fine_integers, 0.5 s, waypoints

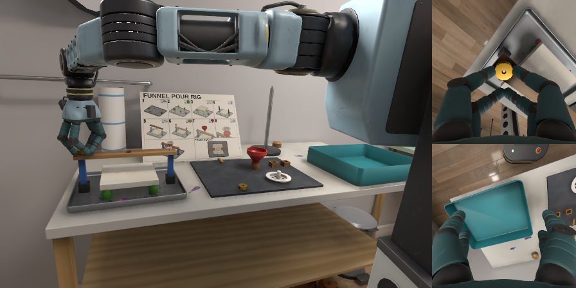R 441 -207 289, 0 0 -100, 0 100 0, 112, tips 19 -66 131, 19 66 131, -19 66 131, -19 -66 131. L 251 711 132, 0 0 -100, 84 -54 0, 21, tips 20 18 130, 19 -19 131, -19 -5 127, -19 6 127. Base. Camera -390 389 338, 96 -4 -26, -3 -100 6
44131,-20723,28900,-4,-31392,18,11170,1858,-6585,13115,1857,6571,13121,-1857,6571,13121,-1857,-6570,13121,25145,71119,13232,-27521,-15129,75,2073,1990,1812,13019,1857,-1881,13097,-1857,-513,12671,-1857,606,12676,0,0,0

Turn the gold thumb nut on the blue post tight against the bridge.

44142,-20697,28897,-4,-31395,5,11170,1858,-6583,13117,1857,6567,13123,-1857,6567,13123,-1857,-6567,13123,25186,70747,16686,-27593,-14990,54,4136,1876,2750,13133,1857,-2795,13111,-1857,-2500,13033,-1857,2557,13035,11,5,-9
